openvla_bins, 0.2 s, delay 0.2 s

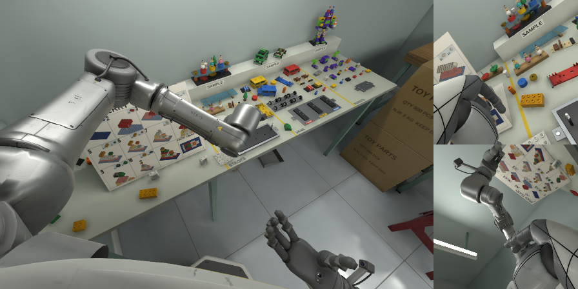R 165 164 336, -25 -72 -65, -75 -28 60, 104, tips 9 -10 133, 25 112 135, 7 113 135, -11 113 131. L 23 -22 740, -1 60 80, 60 65 -48, 45, tips 12 -9 132, 16 -93 133, 7 -47 80, -11 -44 71. Base. Camera 700, 0 -60 -80

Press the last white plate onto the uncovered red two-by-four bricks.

128 128 128 128 128 128 255 128 128 128 128 128 128 128 128 128 128 128 128 129 140 142 127 127 126 111 128 128 128 128 128 128 128 128 128 128 128 128 128 128 128
